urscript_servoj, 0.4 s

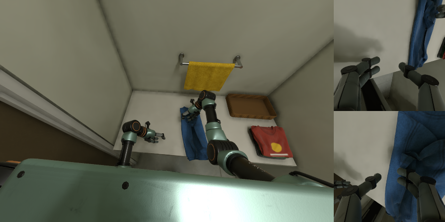R joints 27 -6 63 18 -97 75, 529 -100 78, -13 39 -91, 29 -87 -41, 34, tips 0 -26 145, 12 25 146, -12 25 146. L joints -13 -7 107 28 -90 96, 361 73 72, 7 -57 -82, 10 -81 58, 41, tips 0 29 145, 12 -28 147, -12 -29 146. Torso joints 842. Base. Head 5 57. Camera 123 6 790, 54 5 -84, 9 -100 0
servoj([0.4743, -0.0967, 1.1009, 0.3191, -1.6876, 1.3155]) # right
rq_move(186) # right
set_thumb([0.000, -0.026, 0.145]) # right
set_index([0.012, 0.025, 0.146]) # right
set_middle([-0.012, 0.025, 0.146]) # right
servoj([-0.2288, -0.1192, 1.8637, 0.4957, -1.5735, 1.6744]) # left
rq_move(172) # left
set_thumb([0.000, 0.029, 0.145]) # left
set_index([0.012, -0.028, 0.147]) # left
set_middle([-0.012, -0.029, 0.146]) # left
set_torso([0.842])
set_base([0.000, 0.000, 0.0000])
set_head([0.0867, 0.9946])

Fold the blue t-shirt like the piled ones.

servoj([0.4747, -0.0986, 1.1054, 0.3184, -1.6934, 1.3180]) # right
set_thumb([0.000, -0.027, 0.145]) # right
set_index([0.012, 0.025, 0.147]) # right
rq_move(173) # left
set_thumb([0.000, 0.030, 0.145]) # left
set_index([0.012, -0.029, 0.147]) # left
set_middle([-0.012, -0.028, 0.146]) # left
set_base([0.000, 0.000, -0.0001])
